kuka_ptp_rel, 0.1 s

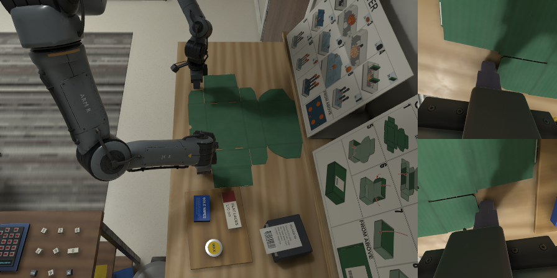R joints 6 33 -43 75 -43 -47 77, 315 -256 793, 0 0 -100, 7 -100 0, 0. L joints 25 29 -79 77 -43 -44 116, 288 149 793, 0 0 -100, 7 -100 0, 0. Torso joints 667. Base. Camera 316 -733 1831, 2 51 -86, 100 -1 1

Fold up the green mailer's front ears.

R: PTP_REL {A1 -0.05, A2 0.06, A3 0.03, A4 0.07, A5 -0.02, A6 0.01, A7 0.02}
L: PTP_REL {A1 -0.01, A2 0.02, A3 0.01, A4 0.06, A5 -0.03, A6 -0.03, A7 0.04}
